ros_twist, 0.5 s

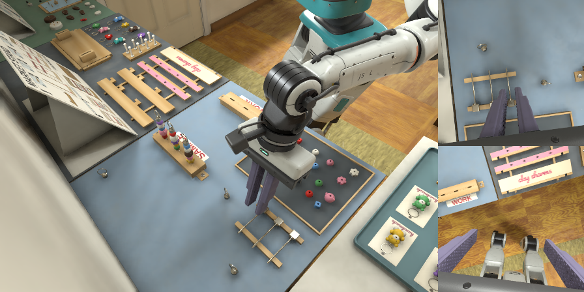R 367 69 262, 0 0 -100, 0 -100 0, 128. L 537 594 58, 22 9 -97, 41 -91 1, 16. Base. Camera 650 843 565, -13 -63 -77, -95 30 -8

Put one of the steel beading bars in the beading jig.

right_twist: {linear: {x: 0.000, y: 0.000, z: 0.000}, angular: {x: 0.00, y: 0.00, z: 0.00}}
right_gripper: {position: 0.128}
left_twist: {linear: {x: 0.006, y: 0.014, z: -0.013}, angular: {x: 0.01, y: -0.01, z: 0.00}}
left_gripper: {position: 0.016}
cmd_vel: {linear: {x: 0.000, y: 0.000}, angular: {z: 0.000}}
